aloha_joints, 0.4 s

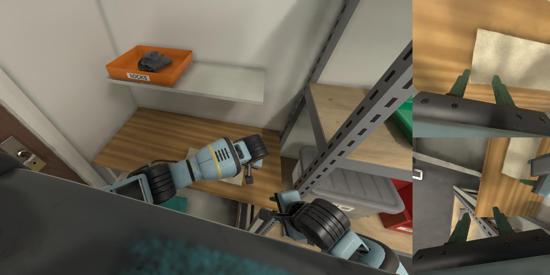R joints 17 32 -41 135 16 -95 117, 330 -146 903, 44 13 -89, 79 42 45, 48. L joints 53 -4 -61 67 18 -89 53, 505 -18 848, 32 11 -94, 1 99 12, 48. Torso joints 520. Base. Head 15 47. Camera 85 21 1443, 66 18 -73, 26 -97 0
[0.921, -0.063, -1.061, 1.166, 0.321, -1.558, 0.933, 0.44, 0.294, 0.550, -0.716, 2.348, 0.283, -1.660, 2.039, 0.43, 0.520, 0.000, 0.000, 0.000, 0.261, 0.822]

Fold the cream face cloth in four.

[0.904, -0.074, -1.070, 1.111, 0.305, -1.503, 0.931, 0.44, 0.294, 0.550, -0.716, 2.348, 0.283, -1.660, 2.039, 0.43, 0.520, 0.000, 0.000, 0.000, 0.262, 0.821]
